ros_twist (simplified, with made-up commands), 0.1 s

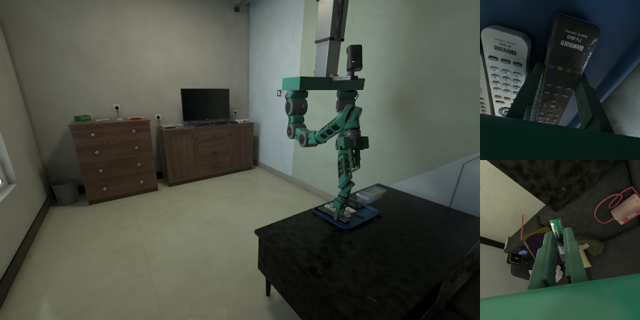R 610 -394 954, 38 -17 -91, 41 91 0, 12. L 364 -129 490, -7 -1 -100, 15 -99 0, 44. Base. Camera 1189 -1225 1279, -86 41 -31, 43 90 0

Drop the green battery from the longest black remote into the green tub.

right_twist: {linear: {x: 0.000, y: 0.000, z: 0.000}, angular: {x: 0.00, y: 0.00, z: 0.00}}
right_gripper: {position: 0.007}
left_twist: {linear: {x: 0.000, y: 0.000, z: 0.000}, angular: {x: 0.00, y: 0.00, z: 0.00}}
left_gripper: {position: 0.059}
cmd_vel: {linear: {x: 0.000, y: 0.000}, angular: {z: 0.00}}
